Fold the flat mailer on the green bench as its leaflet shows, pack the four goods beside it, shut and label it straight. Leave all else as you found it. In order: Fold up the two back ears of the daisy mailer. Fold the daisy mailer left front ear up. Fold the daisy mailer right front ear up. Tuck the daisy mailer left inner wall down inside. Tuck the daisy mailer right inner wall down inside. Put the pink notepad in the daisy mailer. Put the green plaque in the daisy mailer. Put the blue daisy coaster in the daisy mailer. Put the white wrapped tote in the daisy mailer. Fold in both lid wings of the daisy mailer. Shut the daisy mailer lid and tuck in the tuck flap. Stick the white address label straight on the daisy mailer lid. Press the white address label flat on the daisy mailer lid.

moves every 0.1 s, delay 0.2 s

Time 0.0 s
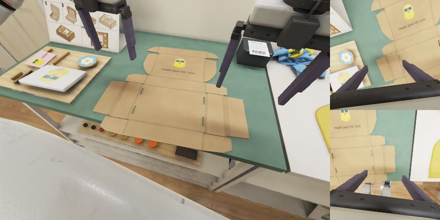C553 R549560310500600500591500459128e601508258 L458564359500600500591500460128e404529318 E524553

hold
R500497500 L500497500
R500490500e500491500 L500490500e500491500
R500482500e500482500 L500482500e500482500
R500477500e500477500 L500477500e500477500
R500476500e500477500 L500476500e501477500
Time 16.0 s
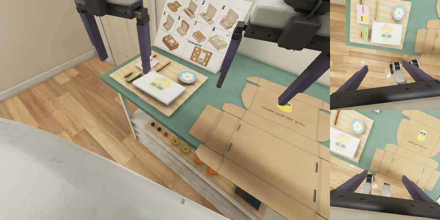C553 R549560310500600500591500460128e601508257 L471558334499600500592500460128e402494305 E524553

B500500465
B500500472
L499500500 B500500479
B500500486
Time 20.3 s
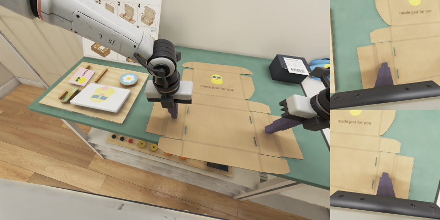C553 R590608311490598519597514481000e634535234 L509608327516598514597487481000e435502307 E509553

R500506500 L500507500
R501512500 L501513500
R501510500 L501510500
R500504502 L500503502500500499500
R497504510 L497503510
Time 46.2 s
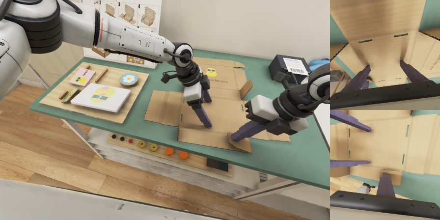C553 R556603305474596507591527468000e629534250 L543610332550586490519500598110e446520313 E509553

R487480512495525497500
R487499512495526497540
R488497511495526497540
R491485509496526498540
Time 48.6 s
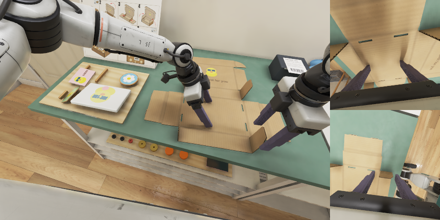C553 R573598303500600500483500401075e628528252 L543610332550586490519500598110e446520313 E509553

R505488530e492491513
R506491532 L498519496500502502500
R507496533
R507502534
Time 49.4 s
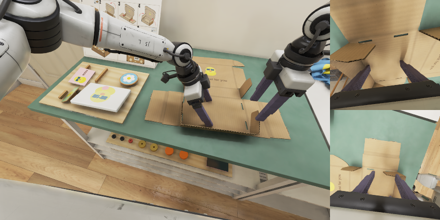C553 R577594327500600499483499402075e619526265 L543609333551586491517500598110e446520313 E509553

R502507506 L502474489500501503500
L504453489500500501500e498465492
L500451488499501501500
L496472479498502500500
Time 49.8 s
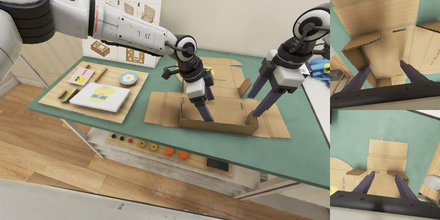C553 R578597330500600499483499402075e618527267 L543599329549587491518500598093e445511310 E509553

L494495471497502500500
L496518481
L499535496498501501500
L500539503
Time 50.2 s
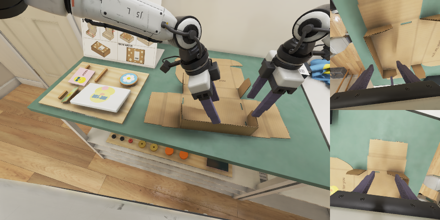C553 R578597330500600500483500401075e618527267 L542595320549587488519503598085e443506309 E509553

L501533506
L501523505
R501499501 L500516504
R502482508 L500512503
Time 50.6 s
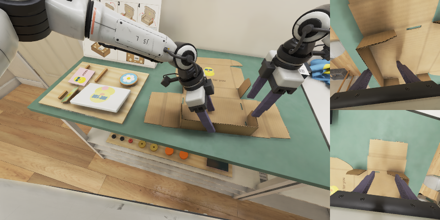C553 R578597330500600500483500402074e618527266 L542608321548587486520505598085e445516312 E509553

R503465519 L499514502
R506471535
R510489548
R511500551
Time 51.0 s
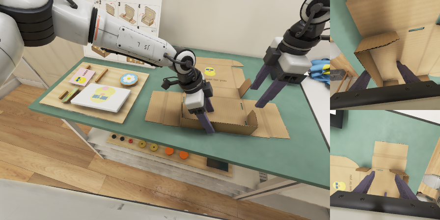C553 R580587339500600500483500402075e613524272 L543610323549586489520502598085e446517312 E509553

R510502548
R508502536
R504502518
R502502506
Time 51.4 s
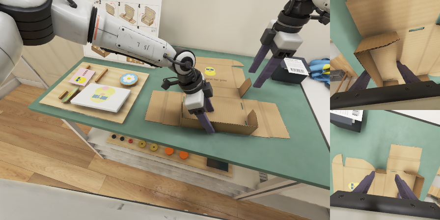C553 R583586357499600499483499402075e597524284 L543609323549586489520501598085e446516312 E509553

hold
hold
R501502502
R501504502
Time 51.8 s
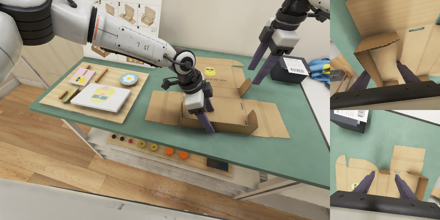C553 R584586358500600500483500401075e596524285 L543609323549586489520501598085e446516312 E509553

R499514502
R497524502
R498530501
R499529498
R499515487
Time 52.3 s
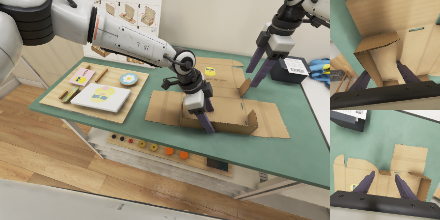C553 R583592359500600500483500402075e597528285 L543609323549586489520501598085e446516312 E509553

R497499476
R496489473
R496490471e521489483 L498513500
R496494469e519491483
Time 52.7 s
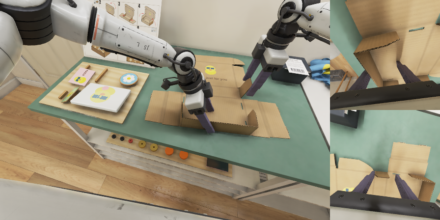C553 R582595352500600502483503402076e606528278 L543610323549586489520501598085e446516312 E509553

R496498468
R496503469
R495508470
R496513473
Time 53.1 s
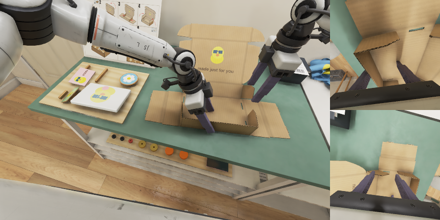C553 R580592340500600503483503402075e615525270 L543609323550586489520501598085e446516312 E509553

R497517478497500501481
R499520488
R500521497498500500500
R501517501
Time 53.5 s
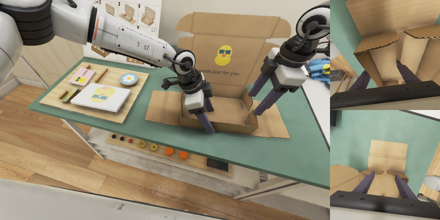C553 R578597329500600501483501402071e619527266 L543609323550586489520501598085e446516312 E509553

hold
R501516503
hold
hold
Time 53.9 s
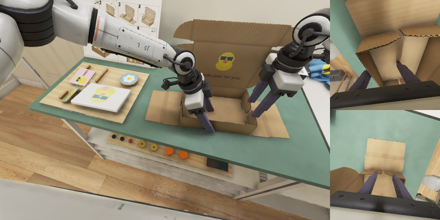C553 R578598329500600499483499401056e619528267 L543610323550586489520501598084e446517313 E509553

hold
L498498497e500496499
L498483496e498486497
L499465498e494481496
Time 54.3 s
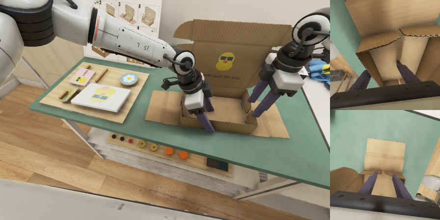C553 R578598328500600499483499401056e619528266 L542609323549587488520502598085e446516312 E509553

L496457502499502501460e489477494
L486461506502511502460
L475470509505520504460
L465483512507525505460
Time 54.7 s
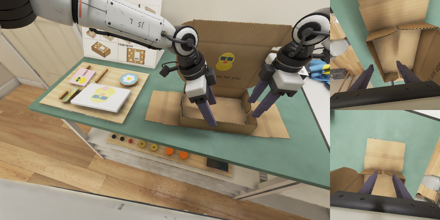C553 R578598328500600499483499401056e619528266 L539593322546587486527502596070e441508310 E509553

L459493514509527506460
L456500515509528506460
L456502515509528506460e486500499
L457505516509528506474e488498498
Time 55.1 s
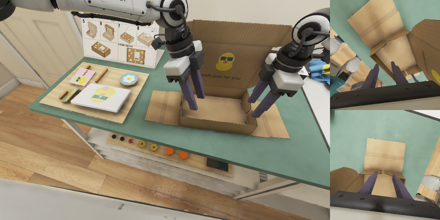C553 R578598328500600499483499401056e619528266 L522588328533593482562494578026e433508310 E509553

L458507517509527506500
L458509519509527506500
L459511520509527507500
L460512520509527507500
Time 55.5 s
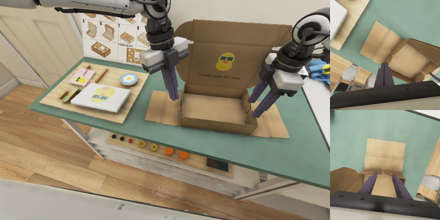C553 R578598328500600499483499401056e619528266 L503590334518597485588490546000e427508309 E509553

L461514521509528506500e488501498
L463518521509528506500
L467524518508526506500
L477534513506519504500
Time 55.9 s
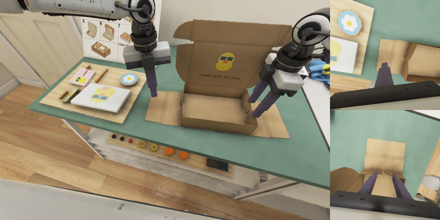C553 R578598328500600499483499401056e619528266 L486595343505600494600495505000e421509308 E509553

L488539508504511502500
L496527504
L500510502500501501500
L501501501500500501500
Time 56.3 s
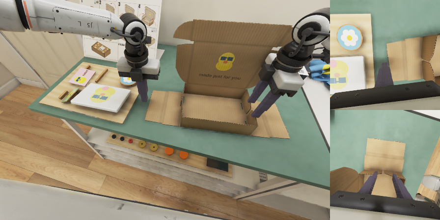C553 R578598328500600498483499401056e619528266 L479609346501600500599499485000e419515309 E509553

hold
hold
L500502502
hold
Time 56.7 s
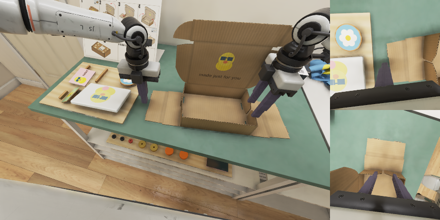C553 R578598328500600499483499401056e619528266 L479608346500600500599500485000e419515309 E509553

L501505501
L503511501
L506512501
L508507501
L507501500
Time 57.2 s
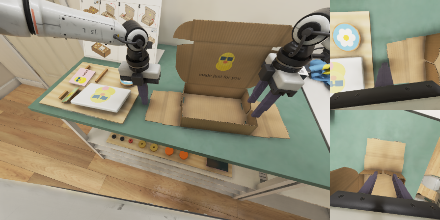C553 R578598328500600499483499401056e619528266 L480612346500600500599500485000e420517310 E509553

L504497500
L503495500499497495500
L503493500497492485500e472501492
L505491499494488477500
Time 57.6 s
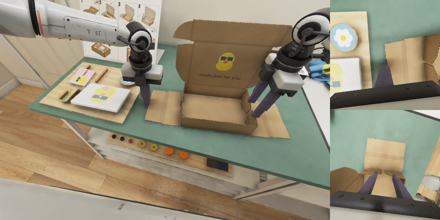C553 R578598328500600499483499401056e619528266 L481611346502600500599498487000e420516310 E509553

L506489498492486473500
L509489497490485472500
L512489496489486472500
L516495496490489478500
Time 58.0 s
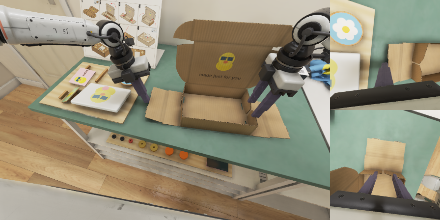C553 R578598328500600499483499401056e619528266 L482606345539592494592462509000e401523303 E509553

L520505496494494488500
L525511496
L525513497500500500500
L521506498501501502500
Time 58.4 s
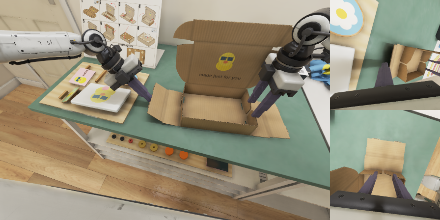C553 R578598328500600499483499401056e619528266 L489606343558581492581445522000e397530301 E509553

L516495499501502504500e515487508
L513488498501502504526
L512488496
L512493494499500499540
